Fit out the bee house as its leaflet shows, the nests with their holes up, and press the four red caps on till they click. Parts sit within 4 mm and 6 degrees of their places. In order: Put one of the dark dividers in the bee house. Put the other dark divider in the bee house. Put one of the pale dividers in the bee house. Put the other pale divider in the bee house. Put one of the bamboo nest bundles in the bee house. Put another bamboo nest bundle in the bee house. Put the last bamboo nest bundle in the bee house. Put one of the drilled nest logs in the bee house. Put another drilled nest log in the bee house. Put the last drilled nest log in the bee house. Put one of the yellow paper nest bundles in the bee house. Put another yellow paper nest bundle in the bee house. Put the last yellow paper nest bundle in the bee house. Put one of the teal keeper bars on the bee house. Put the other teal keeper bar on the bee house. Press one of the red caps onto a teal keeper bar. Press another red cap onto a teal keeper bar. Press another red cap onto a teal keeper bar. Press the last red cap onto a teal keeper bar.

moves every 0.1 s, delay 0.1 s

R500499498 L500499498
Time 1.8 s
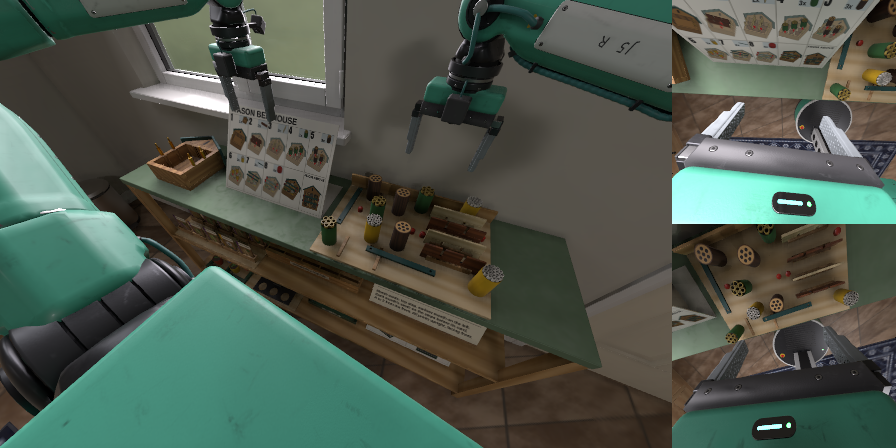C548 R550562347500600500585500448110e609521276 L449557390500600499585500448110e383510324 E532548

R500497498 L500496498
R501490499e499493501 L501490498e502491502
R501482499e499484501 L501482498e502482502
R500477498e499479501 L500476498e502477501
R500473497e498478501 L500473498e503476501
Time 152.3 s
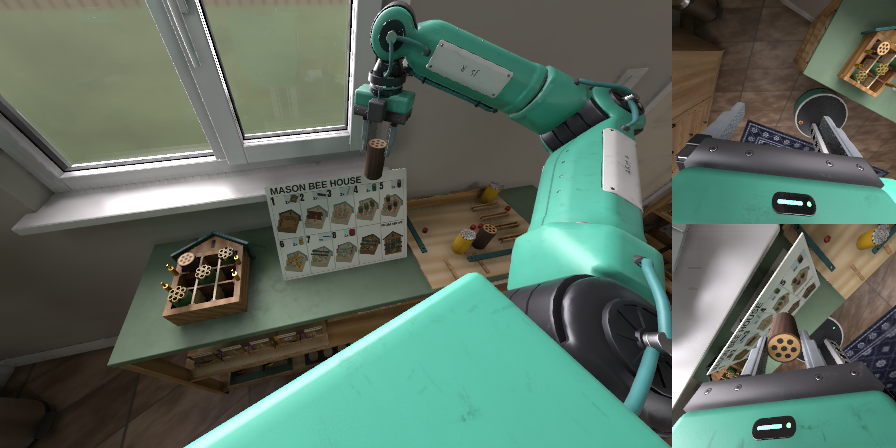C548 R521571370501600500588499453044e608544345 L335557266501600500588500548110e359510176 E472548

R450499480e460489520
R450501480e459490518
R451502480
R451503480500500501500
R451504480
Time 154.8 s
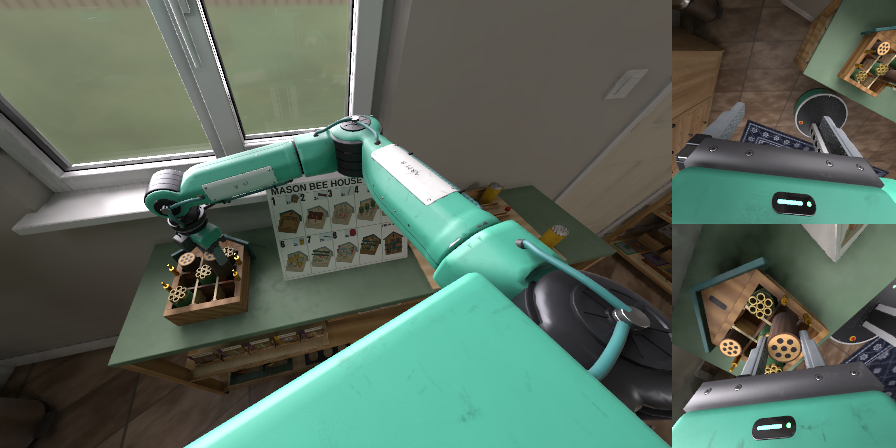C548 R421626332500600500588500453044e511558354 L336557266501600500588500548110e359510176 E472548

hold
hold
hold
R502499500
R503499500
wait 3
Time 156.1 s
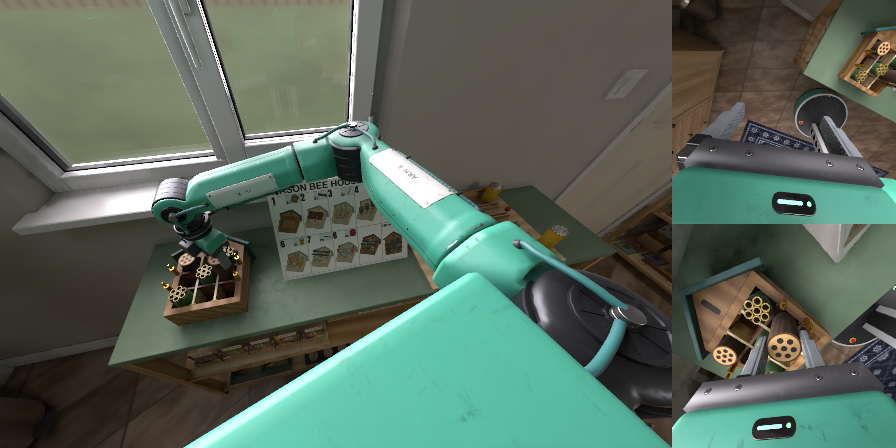C548 R421632332501600500588499453044e511561354 L336557266501600500588500548110e359510176 E472548

R501527500
R501521500
R501512499
R502505499
R502501499
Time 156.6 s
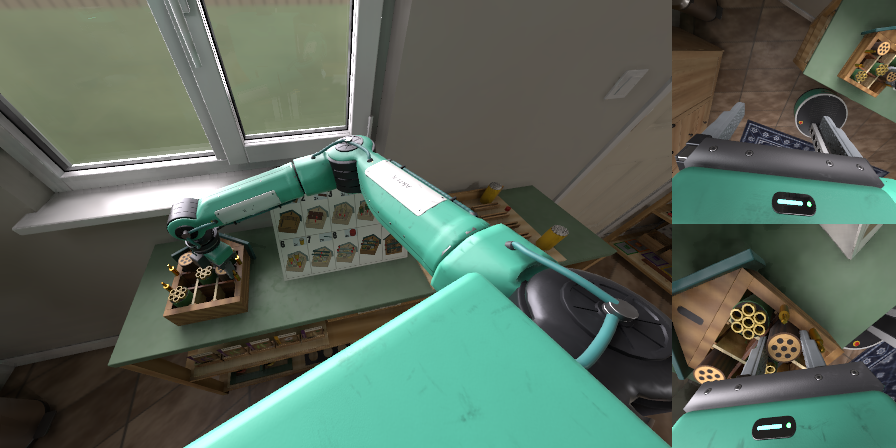C548 R421644332501600500588499453044e510568353 L336557266501600500588500548110e359510176 E472548

hold
hold
R501500499500501499510
R502500499500501500505
R502500500500500500500
hold
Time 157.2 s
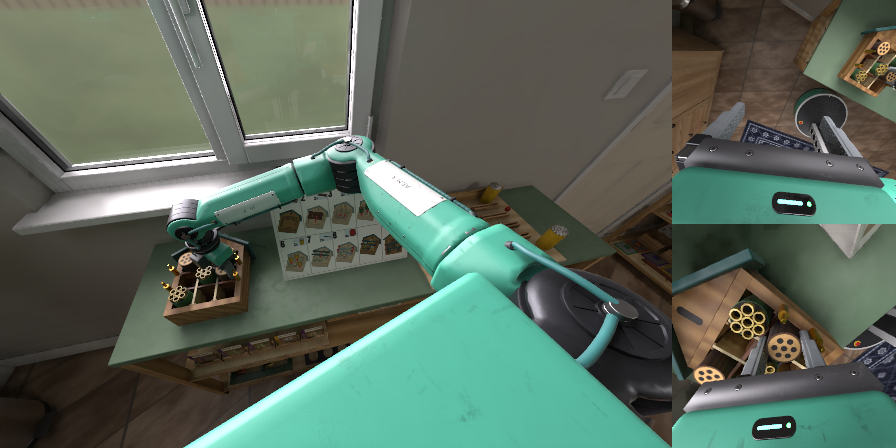C548 R421644332501600500588500452044e510568353 L336557266501600500588500548110e359510176 E472548

hold
hold
R501495499
R501487499
R502474499
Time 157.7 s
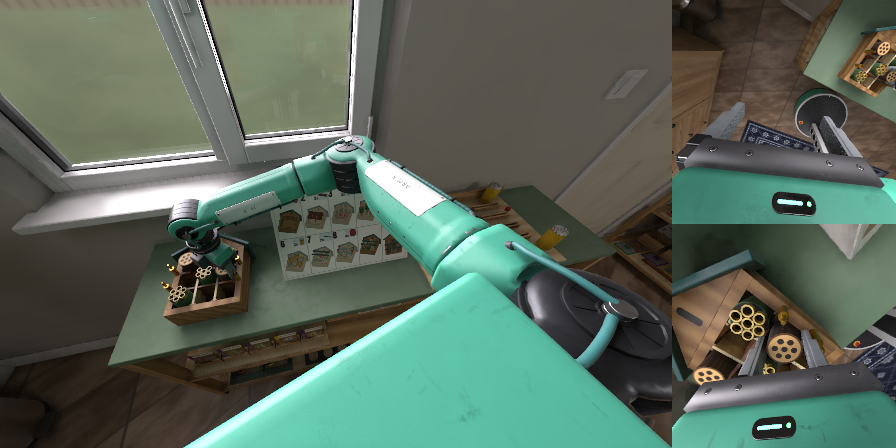C548 R421643332501600500588499452049e510568353 L336557266501600500588500548110e359510176 E472548

R502459499
R511456502
R529465505e526477512 Le499499504
R544478508
R552489509
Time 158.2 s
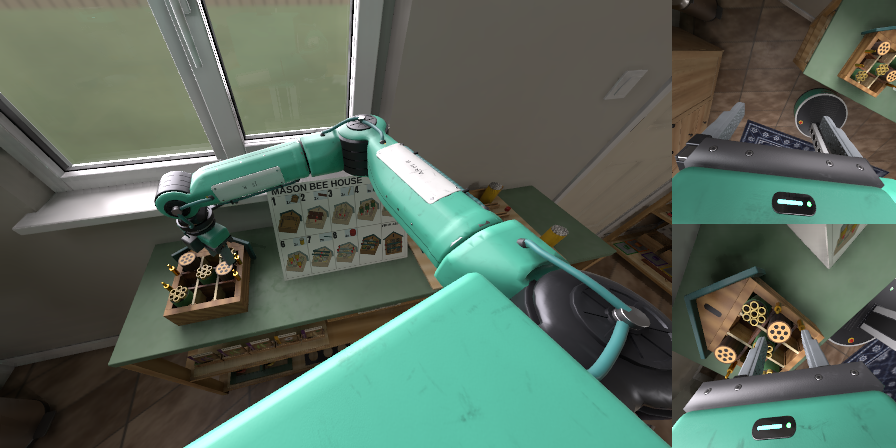C548 R427625333501600500588500452049e517557357 L336558266501600500588499548110e360510176 E472548

R554496510500501500512
R553499510
R553500509
R554500509
R555500510499501499500
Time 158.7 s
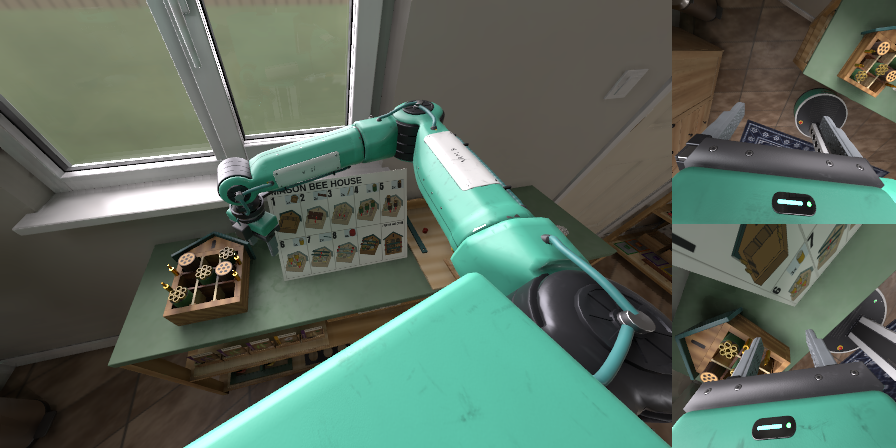C548 R455622338500600501587500451061e544554363 L335557266501600500588499548110e359510176 E472548

R555500510e554498498
R554500509e555497495
R553500509500500500500e555499491
R553500509
R553500509500501500500
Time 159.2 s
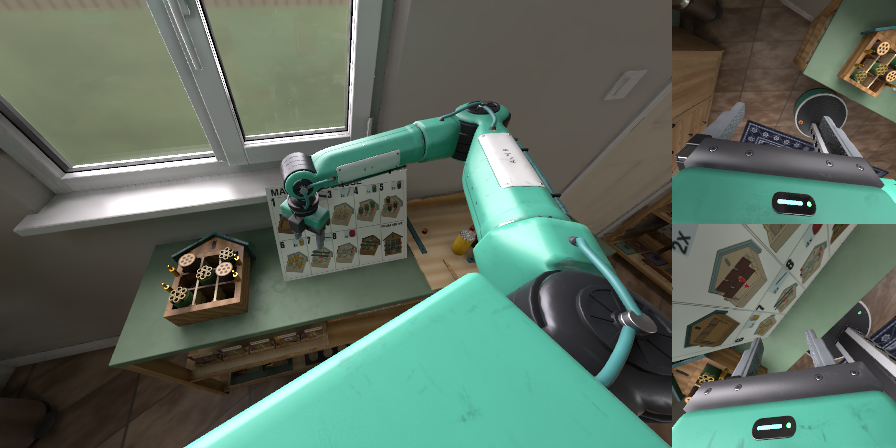C548 R484623343500600500587500451061e575554361 L335558266501600500588500548110e359511176 E472548

R554499510
R554500510500501499500
R554500509e552501472
R553500509e550500469
R553499509e546502466
